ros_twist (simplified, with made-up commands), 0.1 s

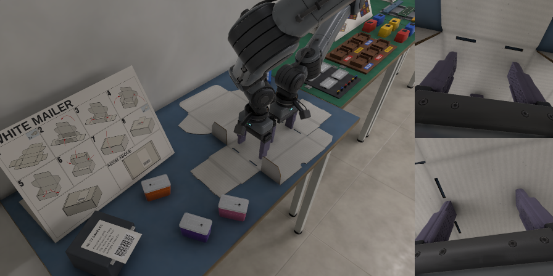R 178 -9 815, 0 0 -100, 71 71 0, 94. L 276 92 833, 0 0 -100, 71 -70 0, 80. Base. Camera 372 843 1563, 4 -73 -68, -100 -6 0

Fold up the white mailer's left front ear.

right_twist: {linear: {x: 0.000, y: 0.000, z: 0.000}, angular: {x: 0.00, y: 0.00, z: 0.00}}
right_gripper: {position: 0.094}
left_twist: {linear: {x: 0.004, y: -0.001, z: -0.067}, angular: {x: 0.00, y: 0.00, z: 0.00}}
left_gripper: {position: 0.080}
cmd_vel: {linear: {x: 0.000, y: 0.000}, angular: {z: 0.00}}
